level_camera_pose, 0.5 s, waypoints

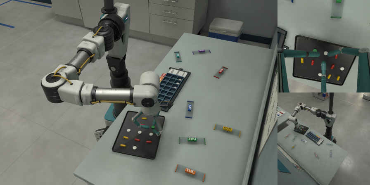R 3 870 679, 0 100 1, -53 1 -85, 27, tips 0 -20 168, 17 10 168, -17 10 167. Base. Camera 1744, -5 68 74, 100 7 0
R501718420500600501447501415027t500500500i500500500m500500500 B500500500

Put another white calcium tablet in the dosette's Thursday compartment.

R500728418500600500447500415027
